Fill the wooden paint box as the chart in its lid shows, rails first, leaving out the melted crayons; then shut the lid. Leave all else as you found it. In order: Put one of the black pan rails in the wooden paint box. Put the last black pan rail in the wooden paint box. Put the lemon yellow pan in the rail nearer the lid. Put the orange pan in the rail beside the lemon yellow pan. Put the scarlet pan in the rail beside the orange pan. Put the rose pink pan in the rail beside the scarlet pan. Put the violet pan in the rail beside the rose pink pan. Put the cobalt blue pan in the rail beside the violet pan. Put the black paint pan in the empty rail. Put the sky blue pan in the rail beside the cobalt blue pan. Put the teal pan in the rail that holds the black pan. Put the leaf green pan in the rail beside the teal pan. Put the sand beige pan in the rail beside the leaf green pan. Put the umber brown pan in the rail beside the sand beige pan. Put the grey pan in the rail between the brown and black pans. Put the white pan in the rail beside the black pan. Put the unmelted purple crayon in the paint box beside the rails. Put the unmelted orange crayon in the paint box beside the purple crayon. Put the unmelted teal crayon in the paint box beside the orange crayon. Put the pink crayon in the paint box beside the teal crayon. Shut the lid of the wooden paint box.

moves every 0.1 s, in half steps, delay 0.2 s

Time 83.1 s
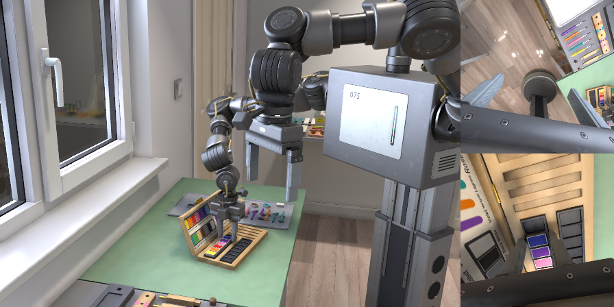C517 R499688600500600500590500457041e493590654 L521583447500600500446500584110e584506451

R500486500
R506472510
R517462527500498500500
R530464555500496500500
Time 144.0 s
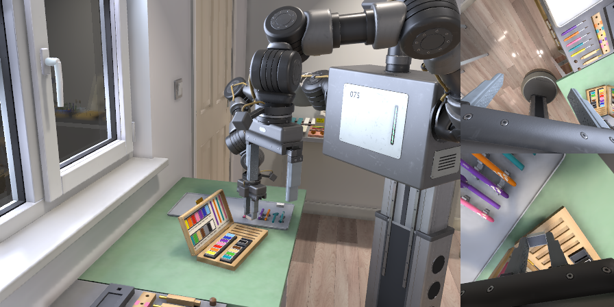C517 R519680625500600500564500423030e506578677 L521583447500600500446500584110e584506451

R470502387500462500500
R475508403502468500500
R479514419500472500500
R486518444500482500500
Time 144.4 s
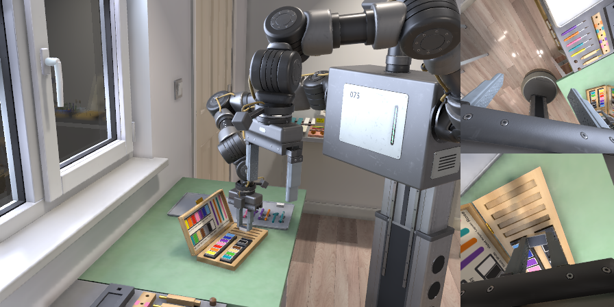C517 R513680601500600500583500444030e491587654 L521583447500600500446500584110e584506451

R491520470500490500500
R498516490500496500500
R500510498
R500502500
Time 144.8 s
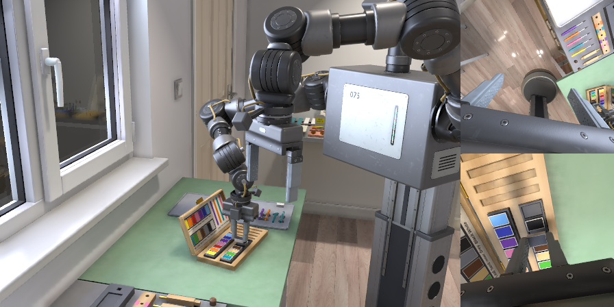C517 R509683588500600500590500456030e487591641 L521583447500600500446500584110e584506451

hold
hold
R502502498
R502506498
R502510500
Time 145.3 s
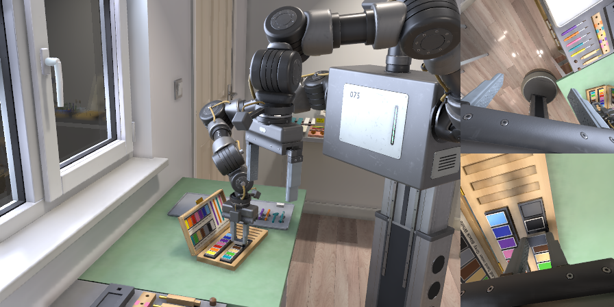C517 R509684588500600500590500457030e487592640 L521583447500600500446500584110e584506451

R502512500
R502510500
R500508500
R500506500
